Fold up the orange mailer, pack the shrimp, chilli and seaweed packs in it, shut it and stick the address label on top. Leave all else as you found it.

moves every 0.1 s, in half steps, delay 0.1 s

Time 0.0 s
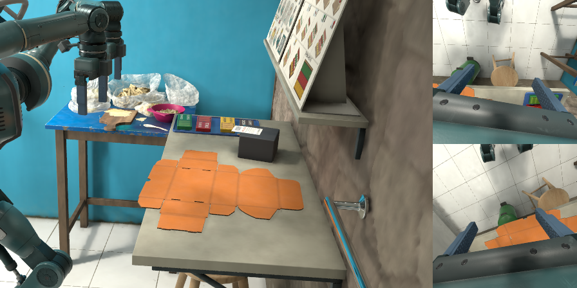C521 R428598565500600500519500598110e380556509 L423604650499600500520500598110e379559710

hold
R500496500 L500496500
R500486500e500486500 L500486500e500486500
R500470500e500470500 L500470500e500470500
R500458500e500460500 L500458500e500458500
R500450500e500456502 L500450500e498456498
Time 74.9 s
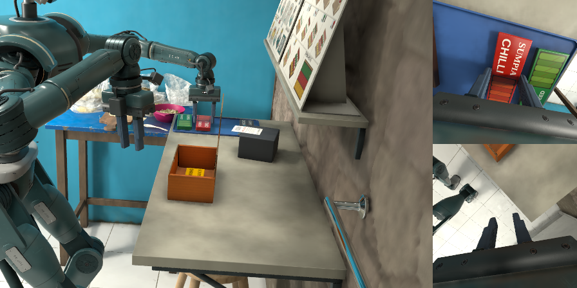C521 R459608525510599500586491450030e413578466 L498644697503600500400503501051e424585719

L498440475
L495432457
L493428440
L494434426
L493446418500502500500
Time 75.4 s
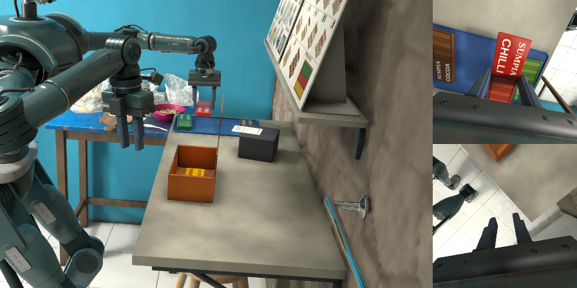C521 R459608525510599500586491450030e413578466 L497628684503600500400503501051e428580718

L492466412
L491480403e535486473
Re504508503 L490492399e538492468
L490498397
L491500395498502498500
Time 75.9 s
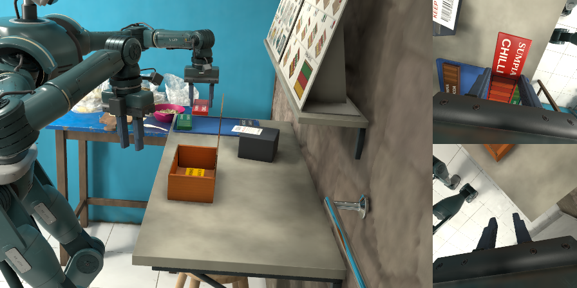C521 R459607525510599500586491450030e414579467 L494623655504600500400504502051e438578709

L489502395
L490500397
L491500395
L493500395
L493502395
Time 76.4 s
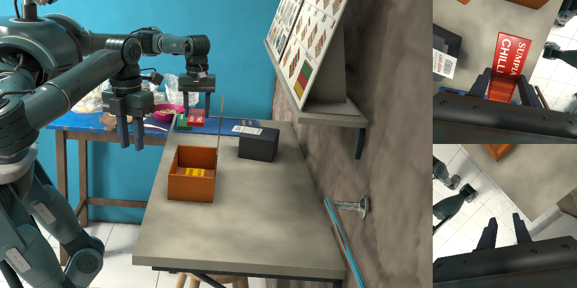C521 R459608525510599500586491450030e414579467 L492623630505600500400505503051e450578693

L494504398500502498500
L496504396
L498504396
L498506396498502500500
L499506394
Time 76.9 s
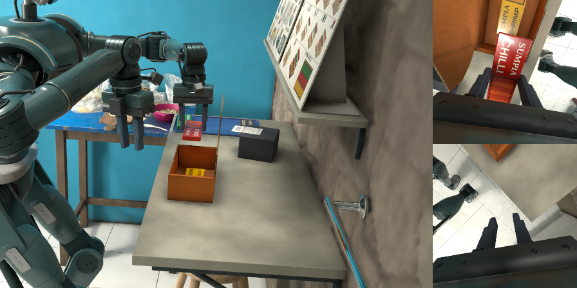C521 R459608525510599500586491450030e414579467 L491624601505600500400505504051e459578670

L500508397
L501510403
L504512414
L505512434
L503510458
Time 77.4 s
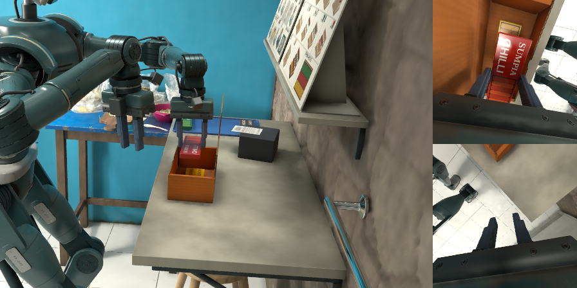C521 R459608525510599500586491450030e414579467 L491627577505600500400505504051e460578646

L501504480
hold
hold
hold
L506512501
L510528500
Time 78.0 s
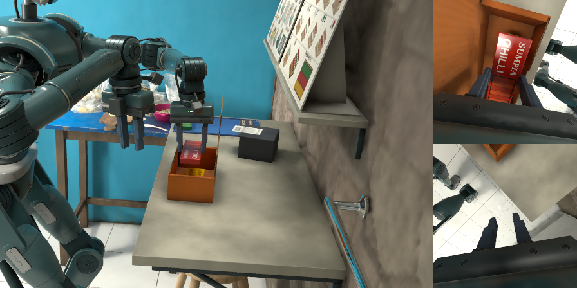C521 R459608525510599500586491450030e414579467 L492627574506600500400506505051e459579644

L510546500
L508558499
L504560501
L500552500
L500534500
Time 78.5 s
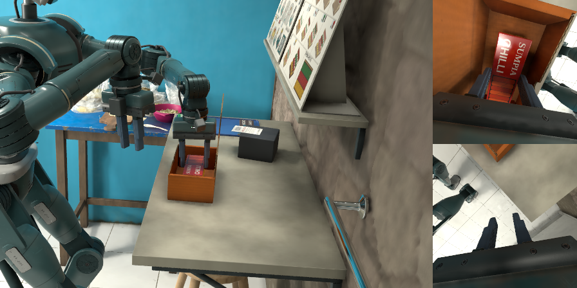C521 R459608525510599500586491450030e414579467 L494641574505600500400505505051e459586643

L500520500500500500509
hold
hold
L500500500
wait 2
L500484500
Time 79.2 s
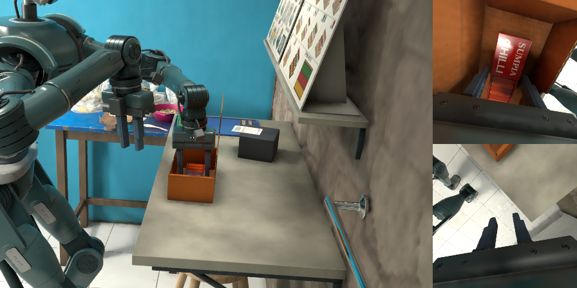C521 R459608525510599500586491450030e414579467 L494645574505600500400506505060e458587643

L499464504
L497442518
L496428536
L495430558
L494442578
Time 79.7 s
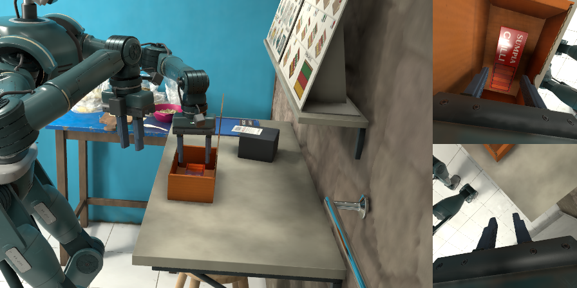C521 R459608525510599500586491450030e414579467 L493632580506600499400506504060e460580651

L495462592
L496476603
L495488607500498502500
L495494607
L496496611502498500500
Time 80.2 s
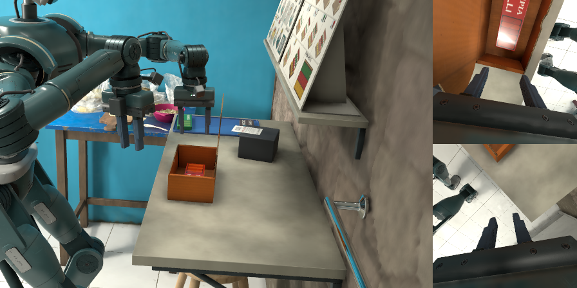C521 R459608525510599500586491450030e414579467 L492624606506600499400506504060e457578678

L496496611502498500500
L493496608502498502500
L489498608500498502500
L486500609500496502500
L484500609
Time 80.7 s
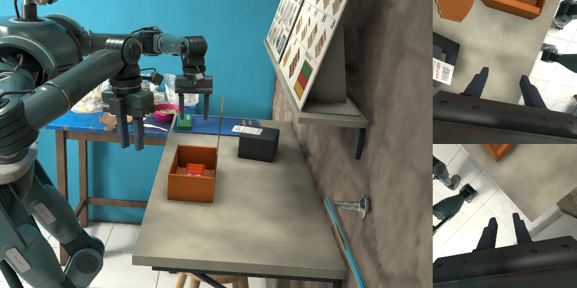C521 R459608525510599500586491450030e414579467 L489623636505600499400505502060e444578701

L484500609
L484500609502498500500
L486500609502496502500
L487502607
L485504607
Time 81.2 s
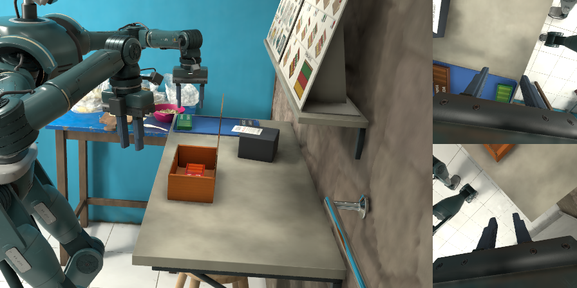C521 R459608525510599500586491450030e414579467 L485623666504600500400504499060e427579718

L485508607500498500500
L485516605500496500500
L486528599
L489542581502498502500
L493552558
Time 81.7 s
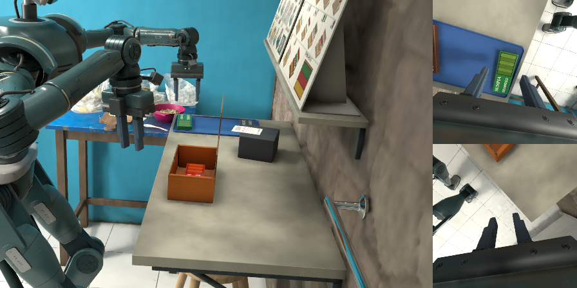C521 R459608525510599500586491450030e414579467 L481628694503600499400503497060e411580727

L497548532
L498538512
L499520504
hold
L500500500
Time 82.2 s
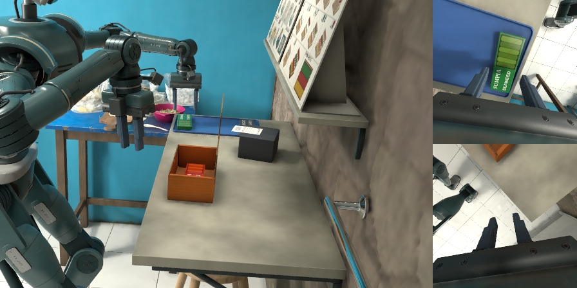C521 R459608525510599500586491450030e414579467 L480637700502600500400502497060e409582728

hold
L500502498
L500512498500498500500
L500526500
L500538500500498500500
L500542500500498500500e502504498
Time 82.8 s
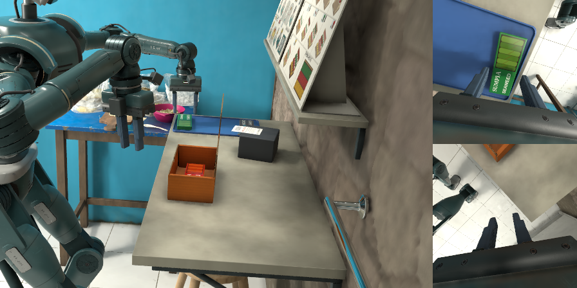C521 R459608525510599500586491450030e414579467 L480642700502600500400502496060e409583727

L500536500
L500526500
L500514498
hold
hold
